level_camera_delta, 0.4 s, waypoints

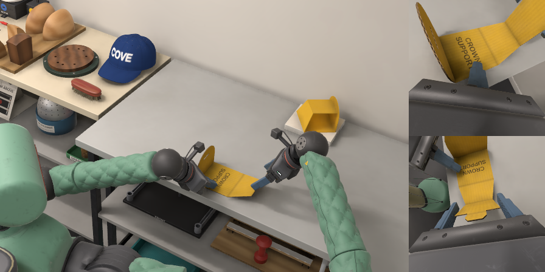R 257 1177 1294, -52 81 28, 47 0 88, 88. L 113 1239 1313, 66 66 36, 48 0 -88, 0. Camera 1256, 5 63 78, 100 -7 0

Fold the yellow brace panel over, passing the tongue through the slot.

R508505496499500498500 L500505500500500501500
